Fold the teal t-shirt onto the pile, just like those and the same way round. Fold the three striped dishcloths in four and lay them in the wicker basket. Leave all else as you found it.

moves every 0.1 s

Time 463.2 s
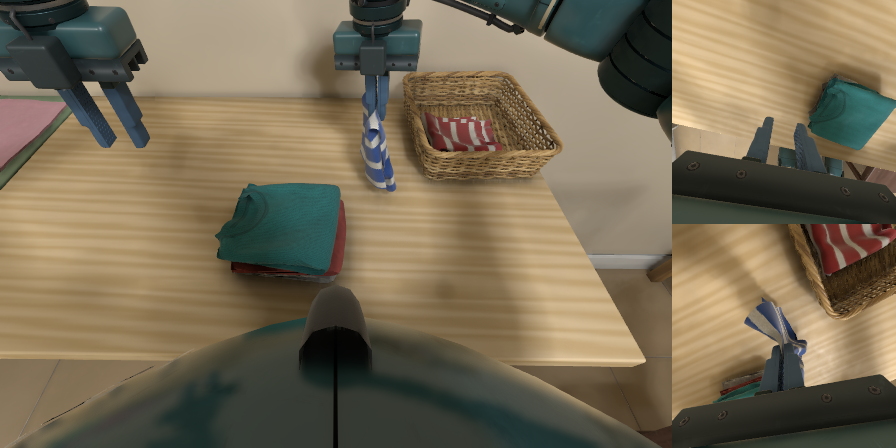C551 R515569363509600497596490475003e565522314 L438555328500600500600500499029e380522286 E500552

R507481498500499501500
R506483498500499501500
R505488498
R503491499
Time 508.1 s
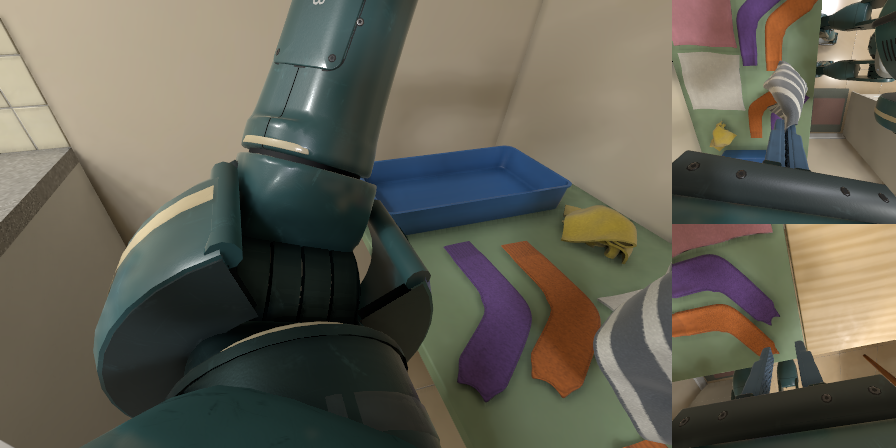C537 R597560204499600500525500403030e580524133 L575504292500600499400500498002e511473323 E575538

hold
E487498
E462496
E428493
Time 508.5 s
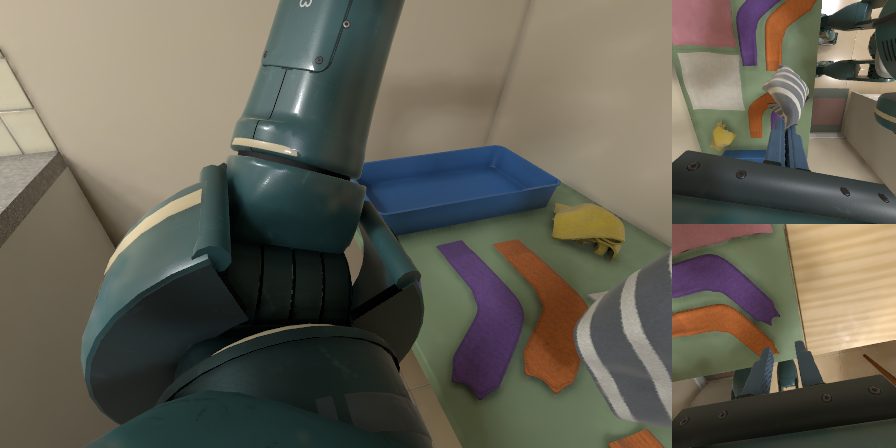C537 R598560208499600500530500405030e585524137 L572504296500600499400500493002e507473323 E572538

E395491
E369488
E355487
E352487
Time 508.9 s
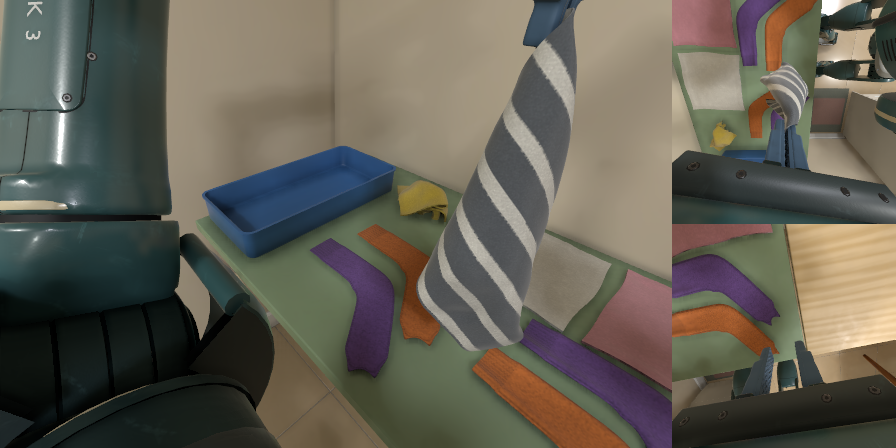C534 R596561258499600500572500430030e618525189 L531505323501600499415500447002e461474316 E544535

E361488
E382489
E413492
E449495
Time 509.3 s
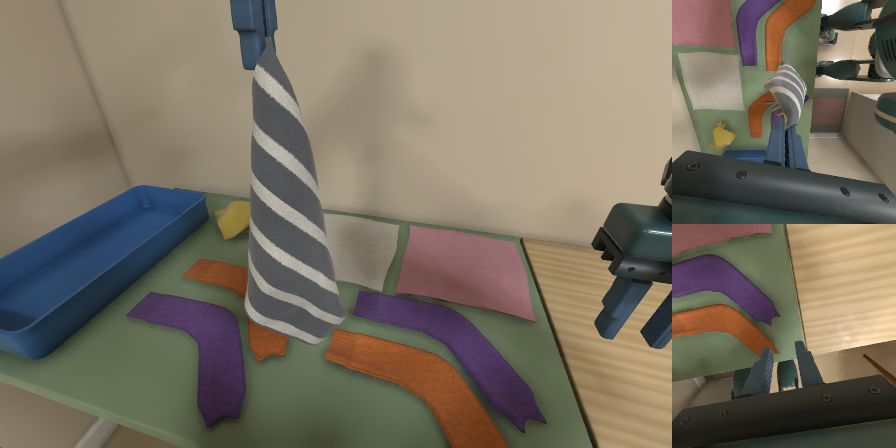C532 R567562304500600499597500477030e622526256 L478506326501600500455500411002e421475284 E513532

hold
hold
hold
hold
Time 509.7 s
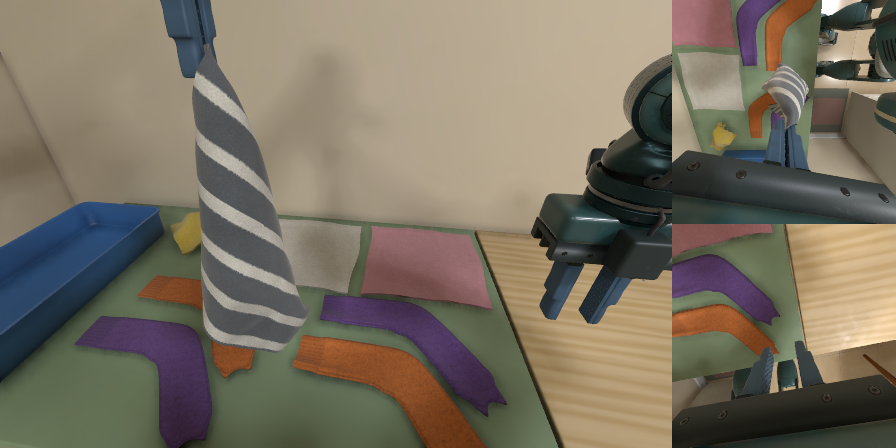C531 R560562309500600499599500485030e619526266 L470506324501600500462500407002e417476278 E508532

hold
hold
hold
hold
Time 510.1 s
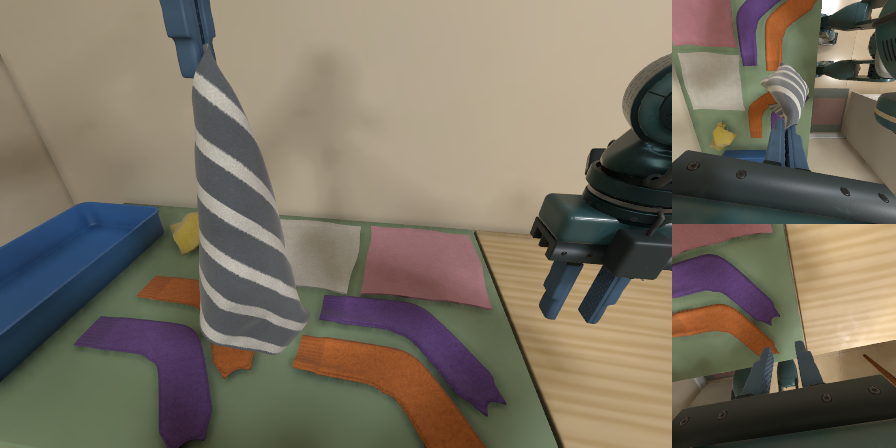C531 R560562309500600499599500485030e619526266 L470506324501600500462500407002e417476278 E508532

hold
hold
hold
hold
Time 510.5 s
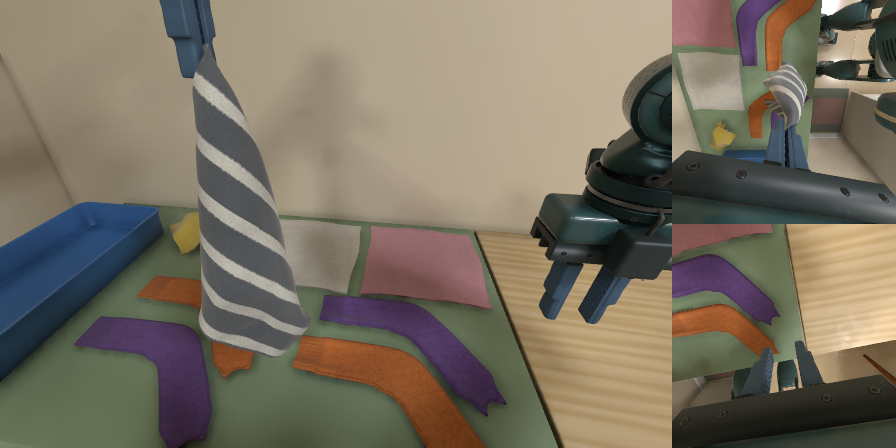C531 R560562309500600499599500485030e619526266 L470506324501600500462500407002e417476278 E508532

hold
hold
hold
hold
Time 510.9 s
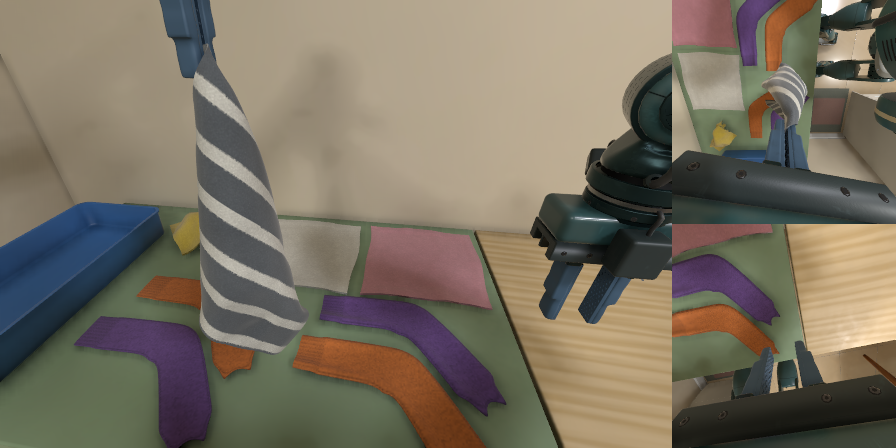C531 R560562309500600499599500485030e619526266 L470506324501600500462500407002e417476278 E508532

hold
hold
hold
hold
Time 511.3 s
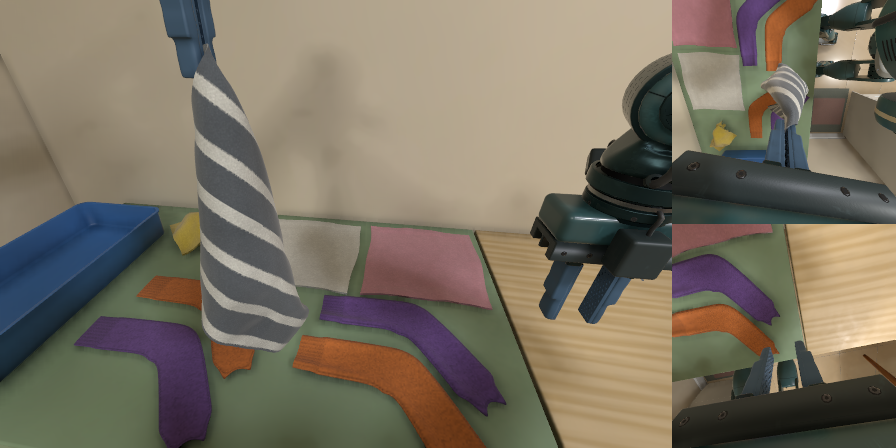C531 R560562309500600499599500485030e619526266 L470506324501600500462500407002e417476278 E508532

hold
hold
hold
hold
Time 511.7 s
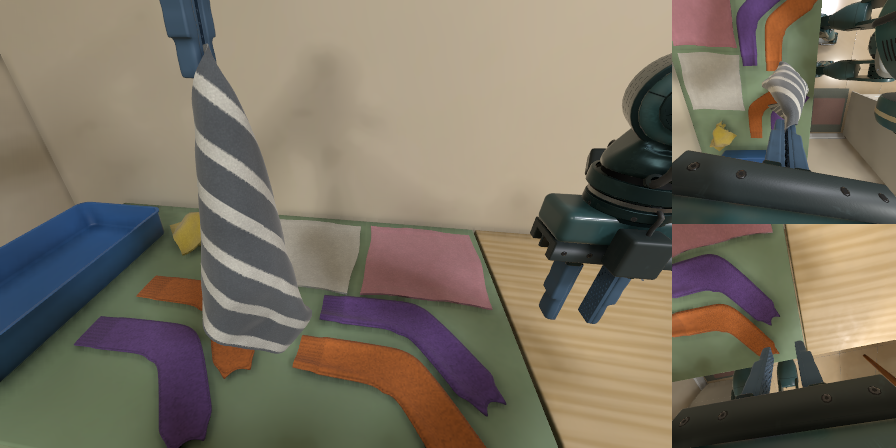C531 R560562309500600499599500485030e619526266 L470506324501600500462500407002e417476278 E508532

hold
hold
hold
hold
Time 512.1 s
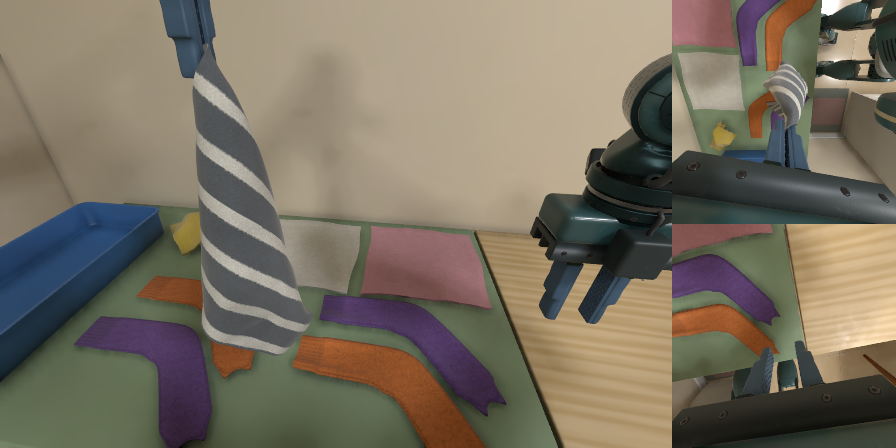C531 R560562309500600499599500485030e619526266 L470506324501600500462500407002e417476278 E508532

hold
hold
hold
hold
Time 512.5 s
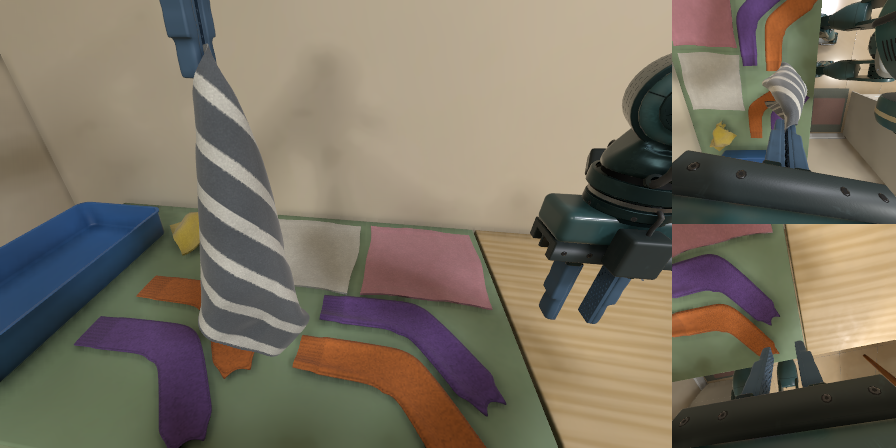C531 R560562309500600499599500485030e619526266 L470506324501600500462500407002e417476278 E508532

hold
hold
hold
hold
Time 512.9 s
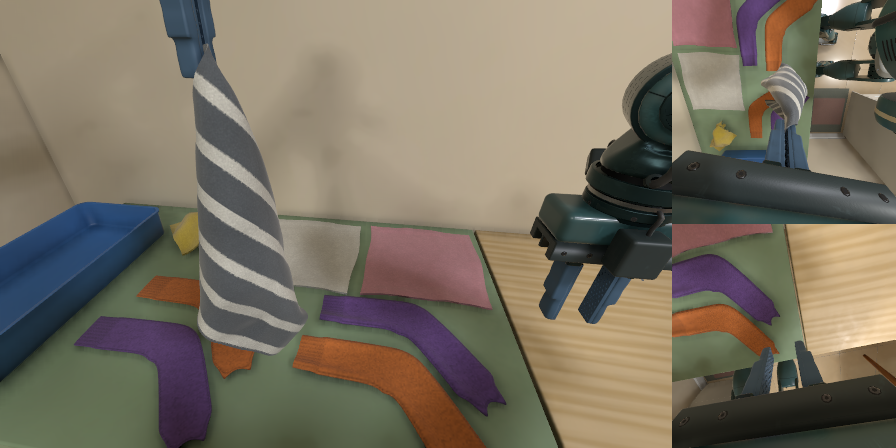C531 R560562309500600499599500485030e619526266 L470506324501600500462500407002e417476278 E508532

hold
B500498500
B500496500
B500493500
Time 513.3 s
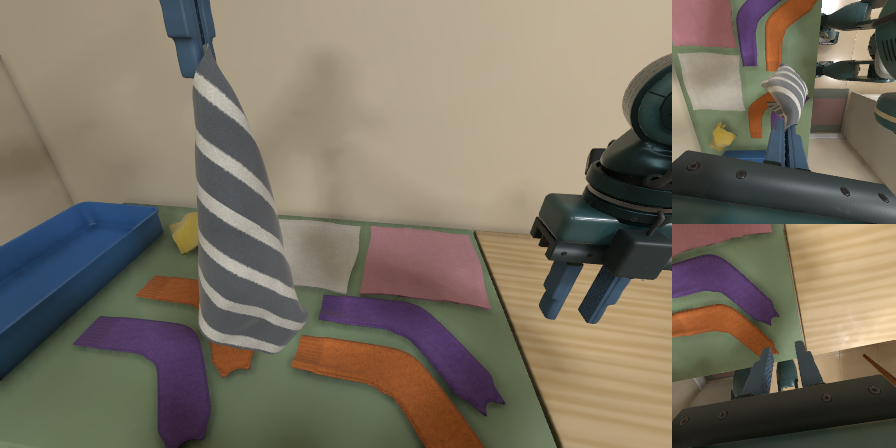C531 R560562309500600499599500485030e619526266 L470506324501600500462500407002e417476278 E508532

B500490500
B500487500
B500485501
B500482501
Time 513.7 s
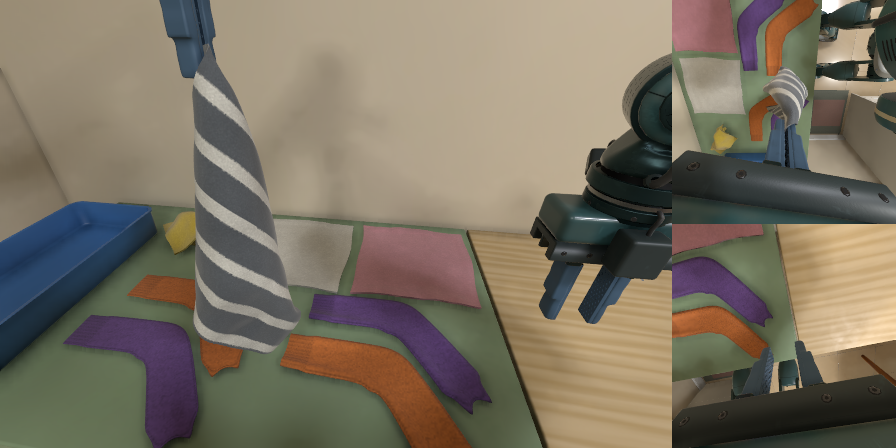C531 R560562309500600499599500485030e619526266 L470506324501600500462500407002e417476278 E508532

B500479500
B500477500
B499474501
B499472501
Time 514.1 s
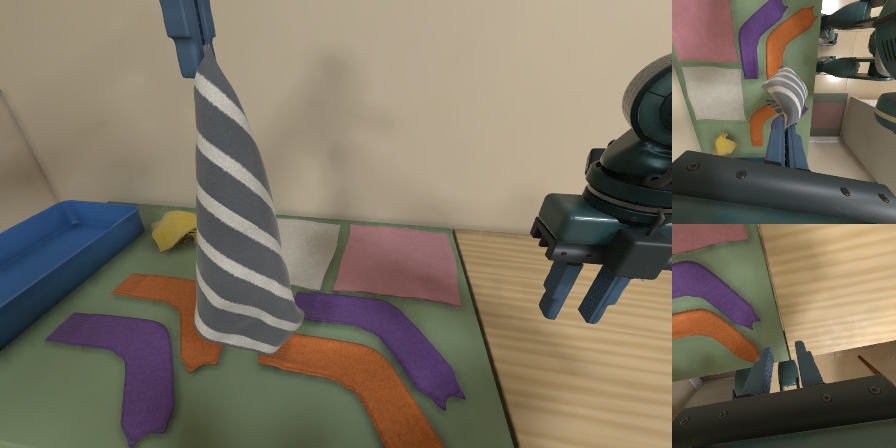C531 R560562309500600499599500485030e619526266 L470506324501600500462500407002e417476277 E508532

B500470501
B500469500
B500467500
B500465501
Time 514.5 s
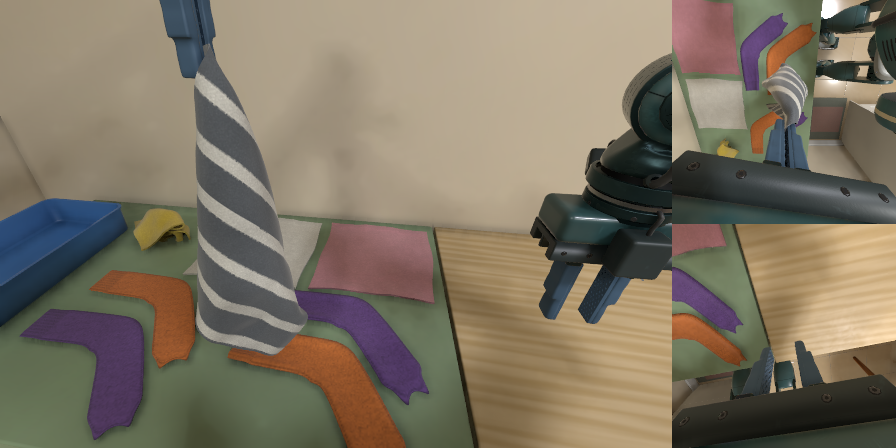C531 R560562309500600499599500485030e619526266 L470506324501600500462500407002e417476277 E508532

B500463501
B499462501
B499461501
B500460501
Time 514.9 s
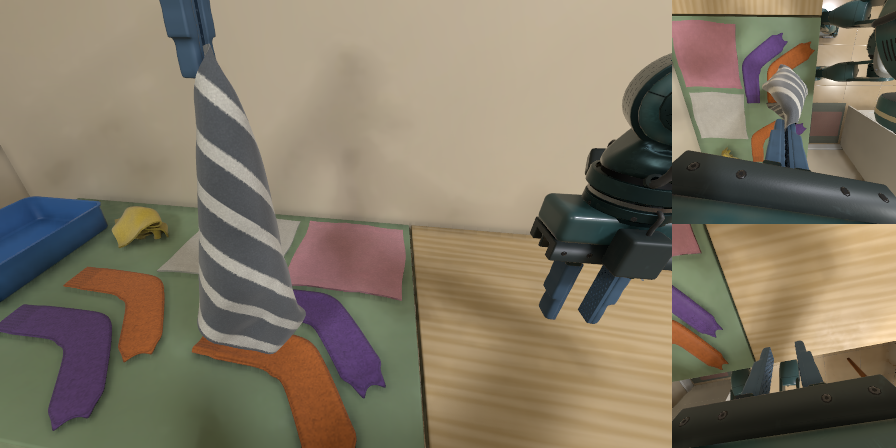C531 R560562309500600499599500485030e619526266 L470506324501600500462500407002e417476278 E508532

B500460501
B500460501
B499460501
B499459501
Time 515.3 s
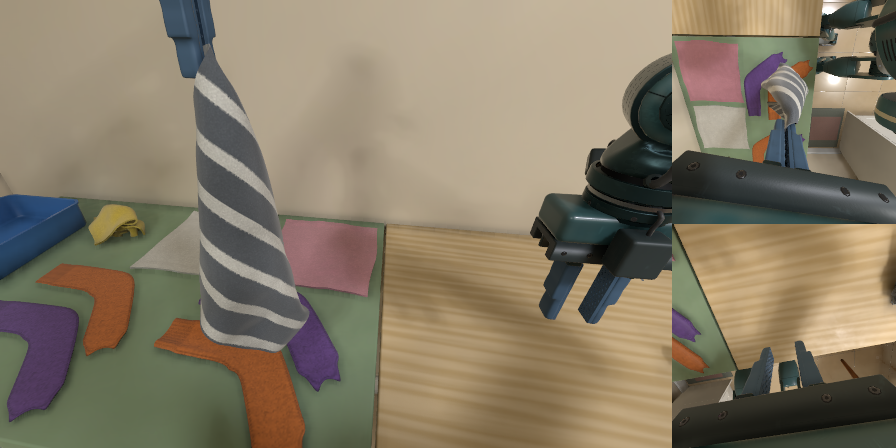C531 R560562309500600499599500485030e619526266 L470506324501600500462500407002e417476278 E508532

B500459501
B500460501
B500461500
B499462500
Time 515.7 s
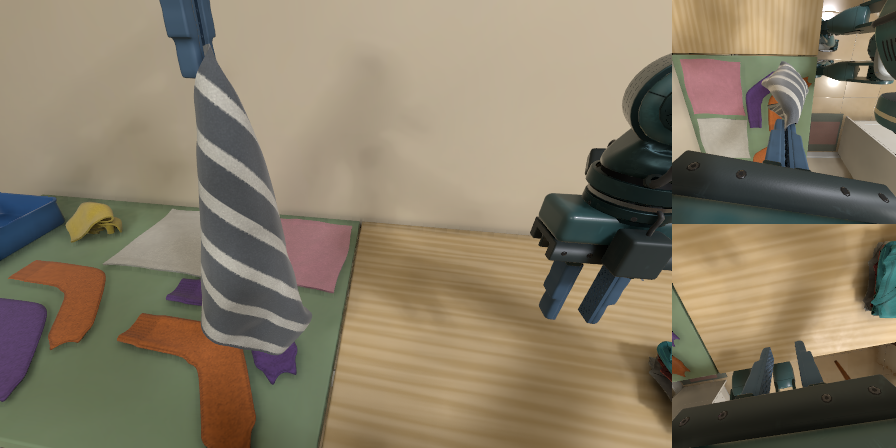C531 R560562309500600499599500485030e619526266 L470506324501600500462500407002e417476277 E508532

B500463501
B500464501
B500465501
B499467501
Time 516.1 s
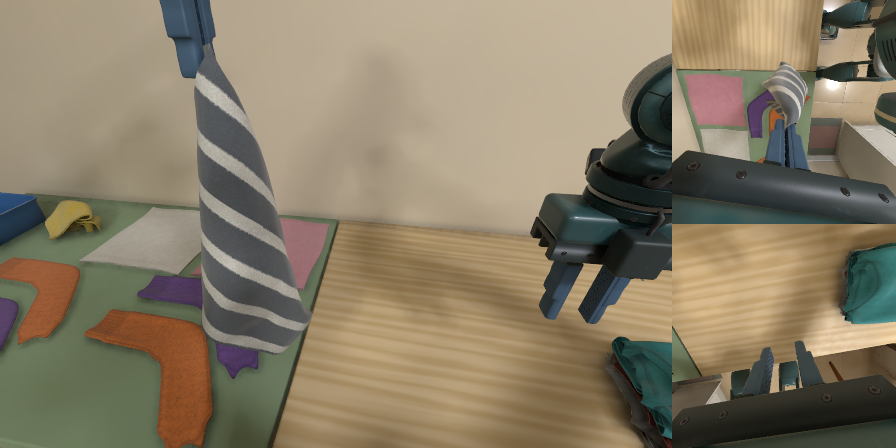C531 R560562309500600499599500485030e619526266 L470506324501600500462500407002e417476277 E508532

B500469501
B500471500
B500473500
B499475501
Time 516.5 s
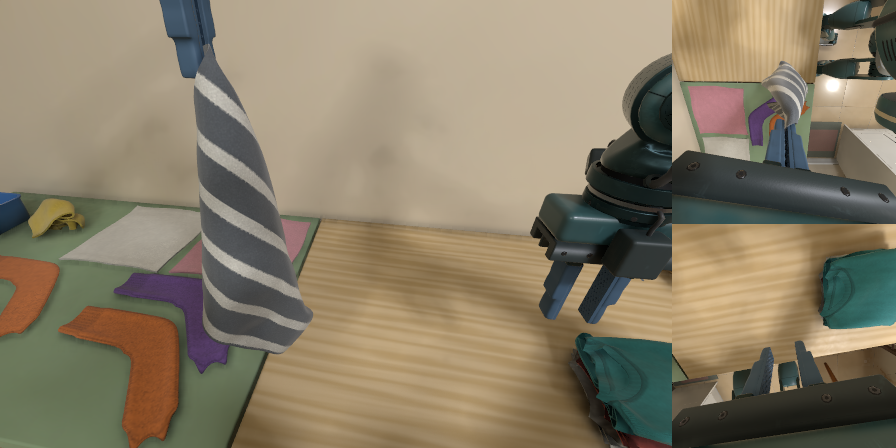C531 R560562309500600499599500485030e619526266 L470506324501600500462500407002e417476277 E508532

B500478501
B500480501
B500483500
B500485500
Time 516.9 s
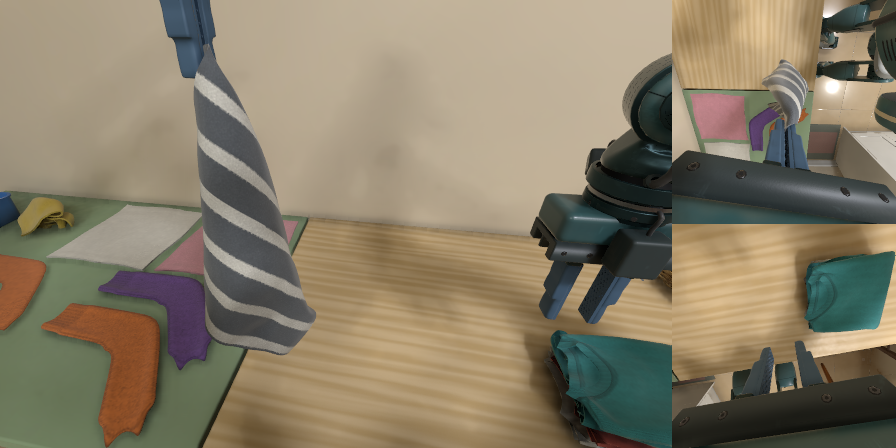C531 R560562309500600499599500485030e619526266 L470506324501600500462500407002e417476277 E508532

B500488500
B500491500
B500495500
B500497500
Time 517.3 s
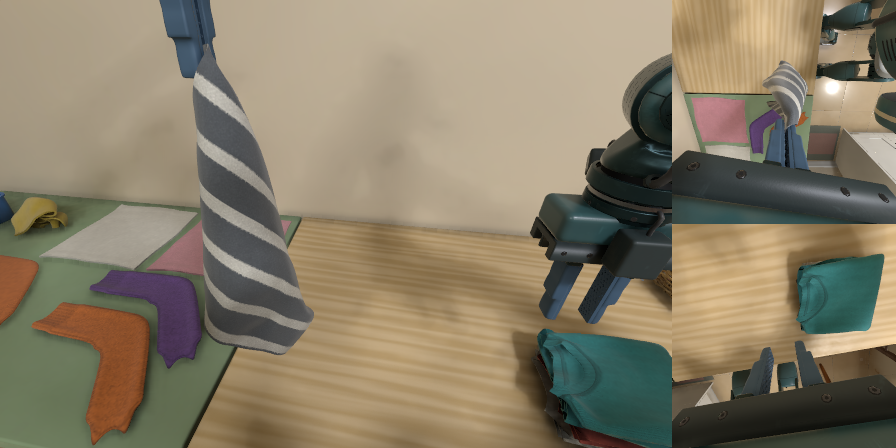C531 R560562309500600499599500485030e619526266 L470506324501600500462500407002e417476278 E508532

hold
hold
hold
hold
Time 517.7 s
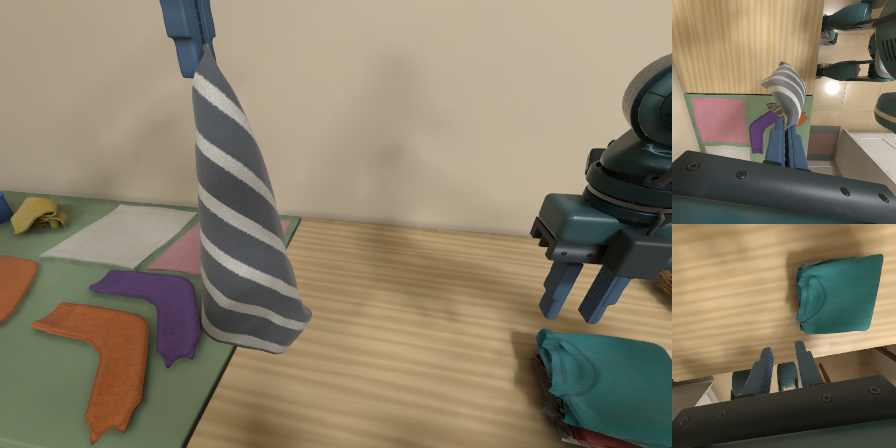C531 R560562309500600499599500485030e619526266 L470506324501600500462500407002e417476278 E508532

hold
hold
hold
hold
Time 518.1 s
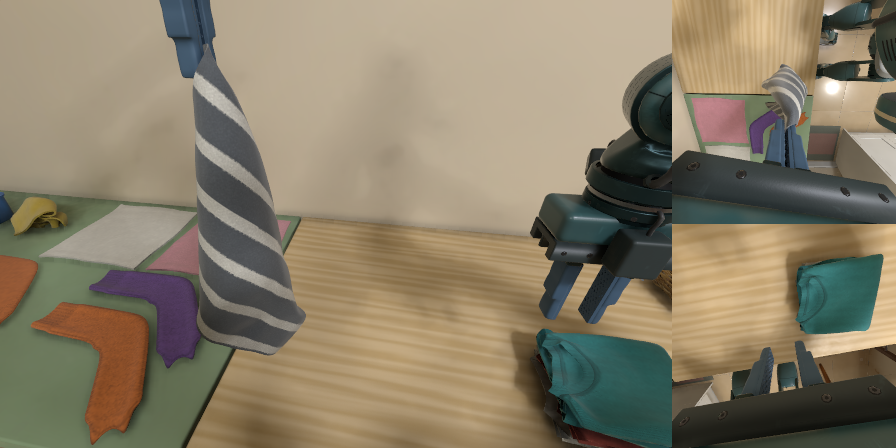C531 R560562309500600499599500485030e619526266 L470506324501600500462500407002e417476278 E508532

hold
hold
hold
hold
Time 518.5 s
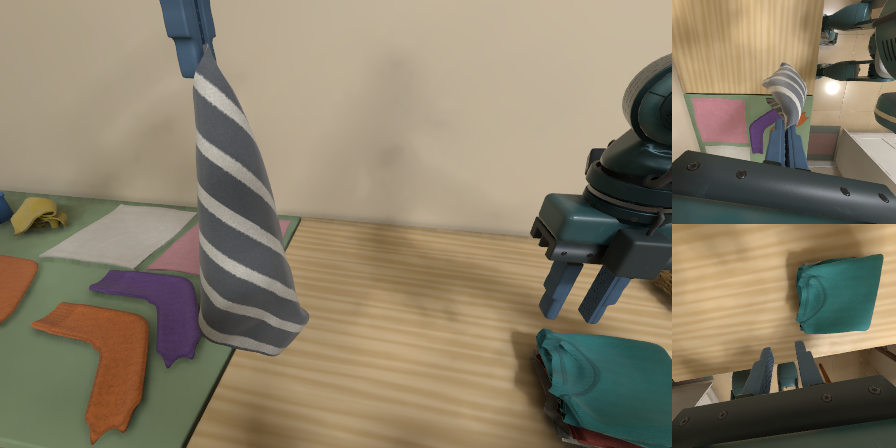C531 R560562309500600499599500485030e619526266 L470506324501600500462500407002e417476278 E508532

hold
hold
hold
hold
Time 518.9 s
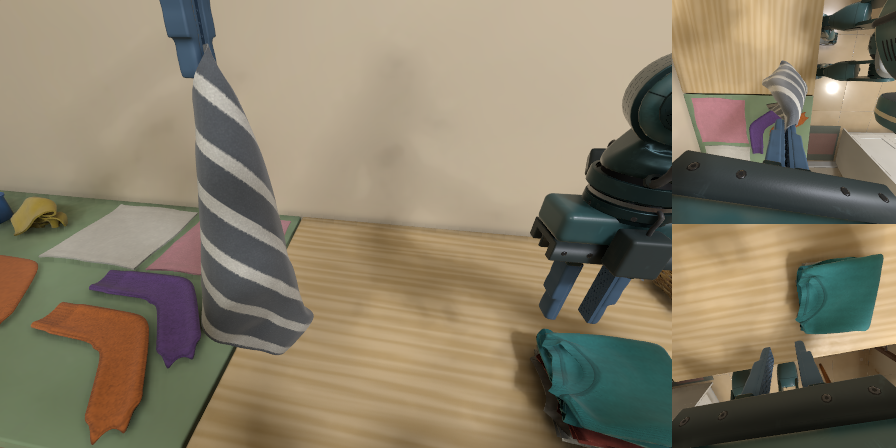C531 R560562309500600499599500485030e619526266 L470506324501600500462500407002e417476278 E508532

hold
hold
hold
hold
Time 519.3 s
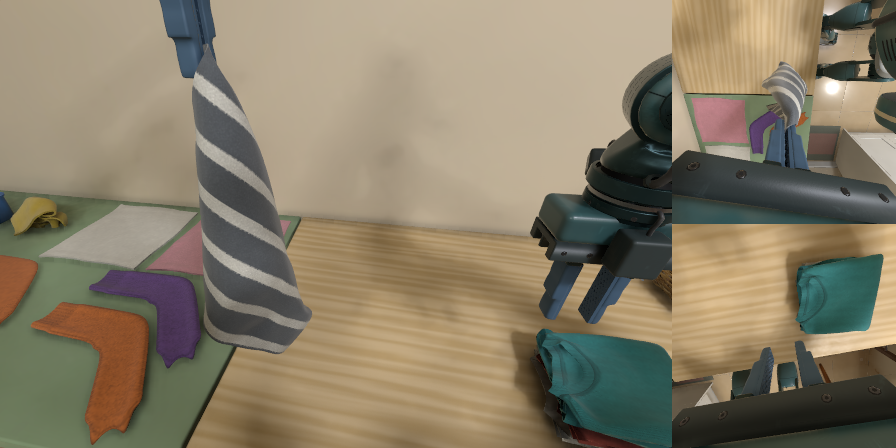C531 R560562309500600499599500485030e619526266 L470506324501600500462500407002e417476278 E508532

hold
hold
hold
hold
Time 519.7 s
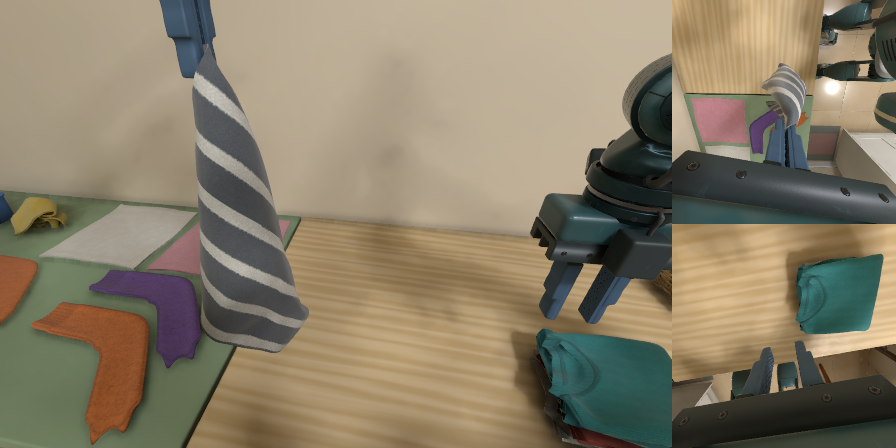C531 R560562309500600499599500485030e619526266 L470506324501600500462500407002e417476278 E508532

hold
R499500500500501501500 L500500500500501500500
R498500500500502502500 L500500500500502500500
R496500501499504503500 L500500500500504500500
